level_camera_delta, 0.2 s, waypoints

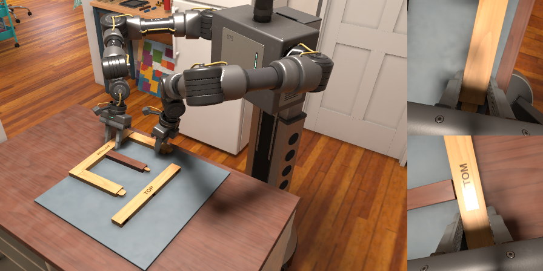R -322 805 1057, -17 93 -31, -87 0 49, 38. L -141 805 1050, -26 96 14, 49 0 87, 37. Base. Camera 1690, 1 58 81, 100 -2 0

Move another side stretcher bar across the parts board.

R500500500500500500490 L493500504500500501463 B500500500
